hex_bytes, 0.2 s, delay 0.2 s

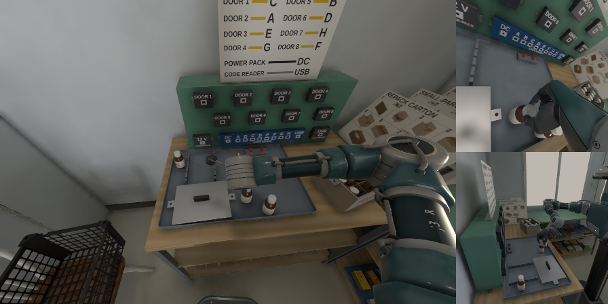R 71 477 321, 0 100 -1, 51 1 86, 11, tips 15 29 124, 15 65 125, 7 44 67, -10 40 60, -21 40 54. Base. Camera 578, 0 69 73, 100 0 0

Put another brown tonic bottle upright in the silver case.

7E581A64080680084CFFF8008008008008008008018007ED8008008007FE8067F2800800800
